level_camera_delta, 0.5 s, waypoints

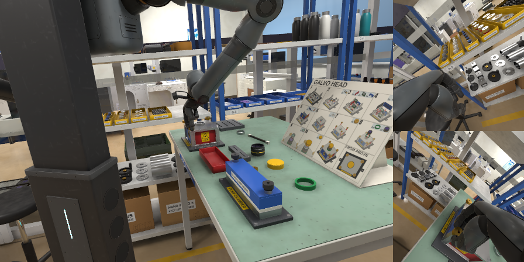R -48 271 1019, 1 100 -1, -27 1 96, 17, tips 17 30 123, 25 63 124, 6 65 124, -14 43 57. L -591 288 1116, 1 100 0, 46 -1 -89, 12, tips 16 -32 123, 25 -61 124, 6 -61 125, -13 -40 67. Base. Camera 377, -2 28 96, 100 8 0

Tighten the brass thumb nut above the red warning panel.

R500499502500612499484t502514496i500494498m500493498r500500500 L500501501t500500500i500500500m500500500r500500500 B500500500
